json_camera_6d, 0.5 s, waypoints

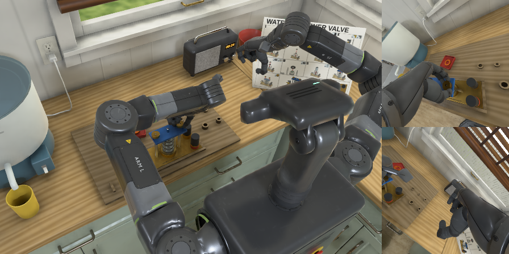R 196 -195 1095, -5 66 75, -67 -58 46, 31, tips 16 15 107, 16 78 108, 6 44 74, -10 40 66, -21 39 60. L -37 -13 1126, -4 65 75, 90 35 -25, 19, tips 16 -29 124, 24 -63 125, 5 -64 125, -10 -40 60, -21 -39 55. Base. Camera 994, 5 -65 -75
{"right": {"position": [0.196, -0.195, 1.095], "rotation": [-0.744, 0.478, -0.467, -0.666, -0.583, 0.465], "gripper": 0.031, "thumb": [0.016, 0.015, 0.107], "index": [0.016, 0.078, 0.108], "middle": [0.006, 0.044, 0.074], "ring": [-0.010, 0.040, 0.066], "little": [-0.021, 0.039, 0.060]}, "left": {"position": [-0.037, -0.013, 1.126], "rotation": [0.431, -0.670, 0.605, 0.901, 0.351, -0.254], "gripper": 0.019, "thumb": [0.016, -0.029, 0.124], "index": [0.024, -0.063, 0.125], "middle": [0.005, -0.064, 0.125], "ring": [-0.010, -0.040, 0.060], "little": [-0.021, -0.039, 0.055]}, "base": [0.000, 0.000, 0.000]}

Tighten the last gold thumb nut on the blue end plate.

{"right": {"position": [0.195, -0.195, 1.095], "rotation": [-0.743, 0.481, -0.466, -0.668, -0.582, 0.464], "gripper": 0.030, "thumb": [0.016, 0.016, 0.107], "index": [0.016, 0.078, 0.108], "middle": [0.006, 0.044, 0.074], "ring": [-0.010, 0.040, 0.065], "little": [-0.022, 0.039, 0.059]}, "left": {"position": [-0.038, -0.013, 1.125], "rotation": [0.999, 0.015, 0.041, 0.016, 0.757, -0.654], "gripper": 0.005, "thumb": [0.016, -0.043, 0.120], "index": [0.023, -0.056, 0.123], "middle": [0.005, -0.057, 0.122], "ring": [-0.010, -0.041, 0.057], "little": [-0.021, -0.041, 0.051]}, "base": [0.000, 0.000, 0.000]}
